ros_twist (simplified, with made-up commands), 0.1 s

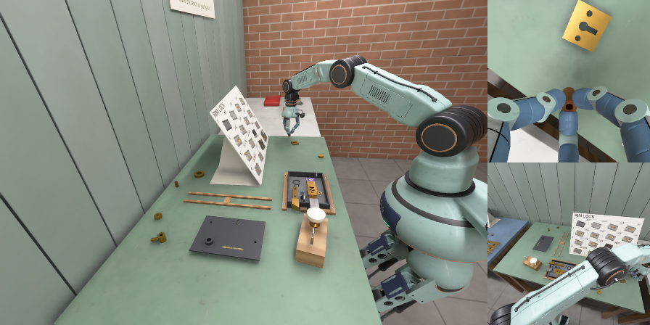R 413 -529 50, 0 0 -100, 97 25 0, 8, tips 0 -12 146, 11 6 147, -11 6 146. Base. Camera 411 672 524, 20 -85 -49, -98 -20 -6

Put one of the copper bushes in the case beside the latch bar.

twist: {linear: {x: 0.000, y: 0.015, z: 0.075}, angular: {x: 0.00, y: 0.00, z: 0.04}}
gripper: {position: 0.000}
thumb: {thumb_x: 0.000, thumb_y: 0.000, thumb_z: 0.000}
index: {index_x: 0.000, index_y: 0.000, index_z: 0.000}
middle: {middle_x: 0.000, middle_y: 0.000, middle_z: 0.000}
cmd_vel: {linear: {x: 0.000, y: 0.000}, angular: {z: 0.00}}
